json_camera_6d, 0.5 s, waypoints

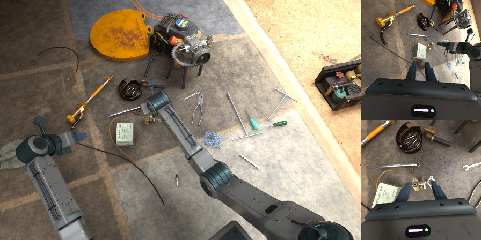R -134 -48 1269, -24 9 97, 92 -30 25, 55. L -367 62 1030, 35 -13 93, 87 -31 -37, 21. Camera 1167, 6 -53 -85
{"right": {"position": [-0.134, -0.048, 1.269], "rotation": [-0.316, -0.949, 0.006, 0.918, -0.304, 0.254], "gripper": 0.055}, "left": {"position": [-0.367, 0.062, 1.030], "rotation": [-0.340, -0.940, -0.002, 0.873, -0.315, -0.374], "gripper": 0.021}}

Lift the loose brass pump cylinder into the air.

{"right": {"position": [-0.142, -0.027, 1.285], "rotation": [-0.340, -0.940, 0.024, 0.909, -0.322, 0.264], "gripper": 0.055}, "left": {"position": [-0.366, 0.062, 1.031], "rotation": [-0.340, -0.940, -0.003, 0.873, -0.315, -0.374], "gripper": 0.015}}
